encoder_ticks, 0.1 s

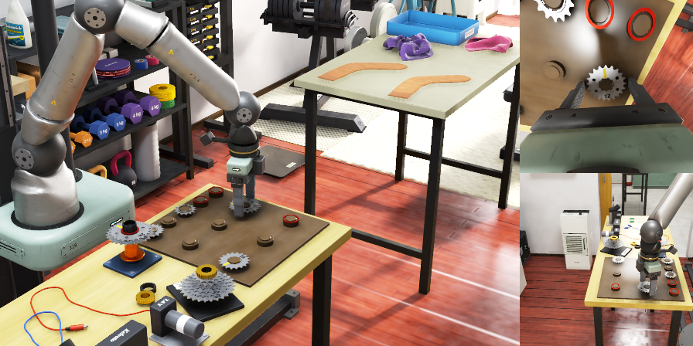R joints -13 24 22 113 -13 45 22, 433 236 21, 0 0 -100, -35 94 0, 81. Torso joints 388. Camera 1442 -1097 900, -53 73 -43, 81 58 -1
1901,2318,2298,3338,1904,2560,2296,81,388

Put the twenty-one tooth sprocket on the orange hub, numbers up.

1901,2318,2298,3338,1904,2560,2296,41,388
